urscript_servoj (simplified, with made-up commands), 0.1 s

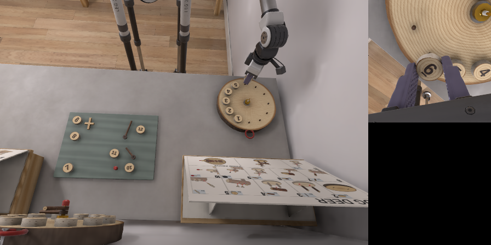R joints -111 106 103 109 78 73 -50, 487 403 860, 0 -1 -100, 83 -56 1, 33. Torso joints 611. Base. Camera 970 70 1558, -38 7 -92, 5 100 5
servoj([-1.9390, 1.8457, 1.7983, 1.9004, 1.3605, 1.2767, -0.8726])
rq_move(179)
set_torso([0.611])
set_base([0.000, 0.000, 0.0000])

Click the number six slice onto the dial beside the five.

servoj([-1.9279, 1.8150, 1.8414, 1.9024, 1.4054, 1.2428, -0.8880])
rq_move(205)
